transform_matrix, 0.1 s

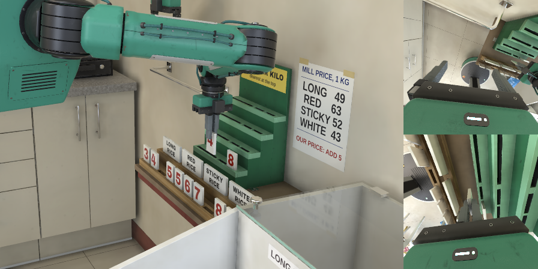R 580 -118 148, -1 0 -100, 99 -17 -1, 7. L 636 202 400, 0 0 -100, 0 -100 0, 110. Base. Camera -446 -1345 675, 60 74 -31, 78 -62 2
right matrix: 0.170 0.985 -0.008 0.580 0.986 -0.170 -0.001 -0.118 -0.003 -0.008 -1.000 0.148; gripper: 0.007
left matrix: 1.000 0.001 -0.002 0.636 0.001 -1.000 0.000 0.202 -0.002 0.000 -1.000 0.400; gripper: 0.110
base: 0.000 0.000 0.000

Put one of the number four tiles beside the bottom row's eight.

right matrix: 0.169 0.986 -0.004 0.597 0.986 -0.169 -0.003 -0.130 -0.003 -0.004 -1.000 0.136; gripper: 0.006
left matrix: 1.000 0.001 -0.001 0.636 0.001 -1.000 0.001 0.202 -0.001 -0.001 -1.000 0.400
